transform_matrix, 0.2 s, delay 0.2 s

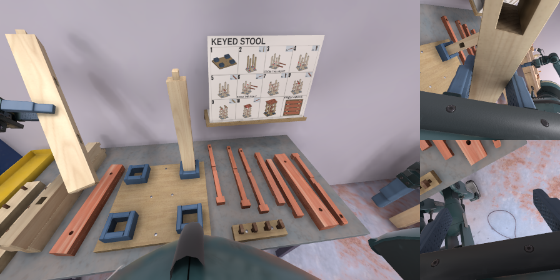R 199 -430 255, -1 0 -100, -24 -97 0, 110. L 453 339 362, 25 -93 -27, -55 -37 75, 39. Base. Head -6 41. Camera 114 -9 534, 76 -8 -65, -11 -99 0
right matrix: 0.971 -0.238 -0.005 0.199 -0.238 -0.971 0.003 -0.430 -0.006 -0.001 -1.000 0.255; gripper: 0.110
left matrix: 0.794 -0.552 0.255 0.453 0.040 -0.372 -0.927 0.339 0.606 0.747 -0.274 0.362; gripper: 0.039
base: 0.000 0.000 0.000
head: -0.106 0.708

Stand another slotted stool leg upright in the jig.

right matrix: 0.971 -0.238 -0.005 0.199 -0.238 -0.971 0.003 -0.431 -0.006 -0.002 -1.000 0.255
left matrix: 0.542 -0.830 0.135 0.462 -0.198 -0.281 -0.939 0.311 0.817 0.482 -0.316 0.339; gripper: 0.029
